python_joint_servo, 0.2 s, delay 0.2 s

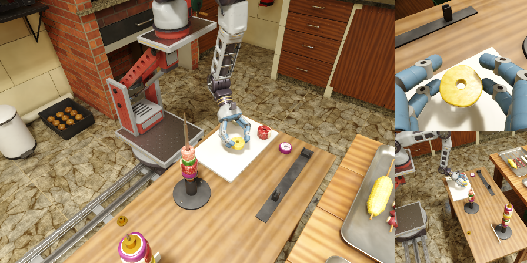R joints 17 74 122 13 -70 94, 702 -210 95, 69 -43 -58, -53 -85 0, 45, tips 19 -30 147, 18 30 147, -18 34 148, -18 -34 147. Torso joints 555. Base. Camera 1068 -861 826, -49 55 -68, 77 63 -4
arm.servo_j([0.294, 1.295, 2.123, 0.224, -1.224, 1.646])
arm.gripper.move(0.045)
arm.move_thumb(0.019, -0.030, 0.147)
arm.move_index(0.018, 0.030, 0.147)
arm.move_middle(-0.018, 0.034, 0.148)
arm.move_ring(-0.018, -0.034, 0.147)
torso.move(0.555)
base.move(0.000, 0.000, 0.000)

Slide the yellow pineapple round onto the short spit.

arm.servo_j([0.394, 1.089, 2.252, 0.207, -1.159, 1.624])
arm.move_thumb(0.019, -0.031, 0.147)
arm.move_index(0.018, 0.031, 0.147)
arm.move_middle(-0.018, 0.026, 0.145)
arm.move_ring(-0.018, -0.026, 0.146)
